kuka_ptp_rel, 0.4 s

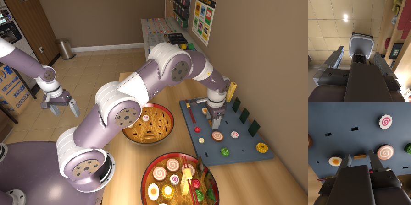R joints 53 50 3 76 -4 43 29, 367 -622 43, 3 -13 -99, -98 -19 -1, 56. L joints -21 6 27 116 0 31 21, 341 77 78, 0 0 -100, 0 -100 0, 94. Torso joints 621. Base. Camera -128 -409 594, 74 9 -67, 9 -100 -3

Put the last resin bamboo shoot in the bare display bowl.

R: PTP_REL {A1 -0.04, A2 0.36, A3 0.18, A4 -0.11, A5 -0.05, A6 -0.43, A7 0.10}
